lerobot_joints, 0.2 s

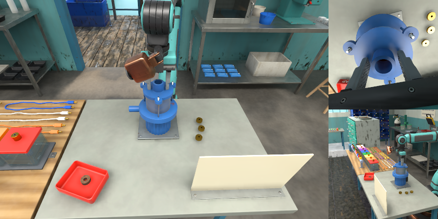R joints 9 -26 118 0 88 -9, 388 -52 217, 0 0 -100, 0 100 0, 54. Camera 927 -60 582, -75 4 -66, 4 100 2
{"j1.pos": 9.1, "j2.pos": -25.9, "j3.pos": 117.9, "j4.pos": 0.0, "j5.pos": 87.9, "j6.pos": -9.1, "grip.pos": 49}

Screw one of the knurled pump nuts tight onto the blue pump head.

{"j1.pos": 9.1, "j2.pos": -25.9, "j3.pos": 116.4, "j4.pos": 0.0, "j5.pos": 89.3, "j6.pos": -9.1, "grip.pos": 49}
